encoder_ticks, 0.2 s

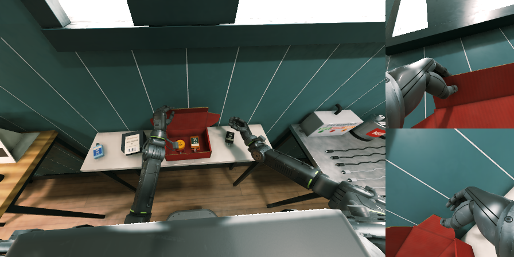R joints 14 54 -50 90 61 31 89, 532 -230 984, 46 87 15, 89 -46 -7, 28, tips 13 19 105, 18 60 106, 3 60 105, -10 61 102, -23 62 92. L joints -5 -3 -13 111 -40 3 60, 537 62 1080, 85 -45 -27, -40 -23 -89, 3, tips 14 -28 103, 18 -46 105, 4 -42 104, -10 -41 102, -23 -52 91. Torso joints 831. Base. Head -4 53. Camera 124 -7 1492, 60 -4 -80, -6 -100 0
2208,2659,1476,3070,2738,2404,3062,28,13,19,105,18,60,106,3,60,105,-10,61,102,-23,62,92,1990,2015,1904,3306,1593,2085,2728,3,14,-28,103,18,-46,105,4,-42,104,-10,-41,102,-23,-52,91,831,0,0,2048,2007,2654

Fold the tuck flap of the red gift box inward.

2210,2659,1476,3070,2739,2400,3061,28,13,19,104,18,60,106,3,60,105,-10,61,102,-23,61,92,1981,1941,1991,3179,1665,2388,2568,0,14,-42,99,17,-35,101,4,-39,102,-10,-40,102,-23,-52,92,830,0,0,2048,2006,2653
